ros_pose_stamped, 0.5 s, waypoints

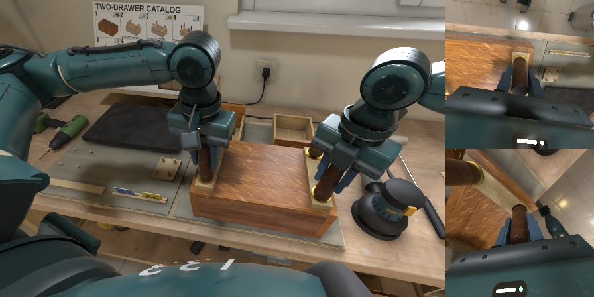R 411 -46 212, 0 1 -100, -34 -94 -1, 31. L 346 195 216, 0 0 -100, -14 99 0, 30. Base. Head 26 45. Camera 102 36 541, 63 31 -71, 44 -90 0
right_pose: {position: {x: 0.4107, y: -0.0459, z: 0.2120}, orientation: {x: -0.985, y: 0.175, z: 0.002, w: 0.005}}
right_gripper: {position: 0.0306}
left_pose: {position: {x: 0.3464, y: 0.1953, z: 0.2156}, orientation: {x: -0.069, y: 0.998, z: -0.002, w: 0.000}}
left_gripper: {position: 0.0305}
base: {forward: 0.0000, left: 0.0000, turn_left: 0.000}
head: {pan: 0.455, tilt: 0.786}

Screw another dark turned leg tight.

right_pose: {position: {x: 0.4111, y: -0.0475, z: 0.2119}, orientation: {x: -0.797, y: 0.604, z: 0.002, w: -0.001}}
right_gripper: {position: 0.0000}
left_pose: {position: {x: 0.3449, y: 0.1960, z: 0.2138}, orientation: {x: 0.392, y: 0.920, z: -0.004, w: -0.004}}
left_gripper: {position: 0.0000}
